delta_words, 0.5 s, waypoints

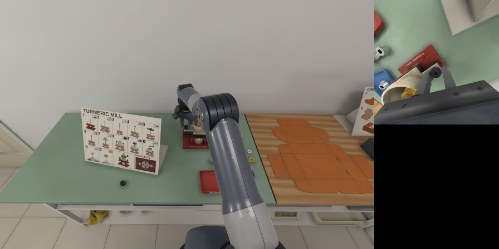R -7 645 622, -1 100 0, -95 -1 33, 30. Base. Camera 781, 0 71 70, 100 0 0

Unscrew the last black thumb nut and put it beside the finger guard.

R down 1 near 1 cw 67 close 1 B500500500
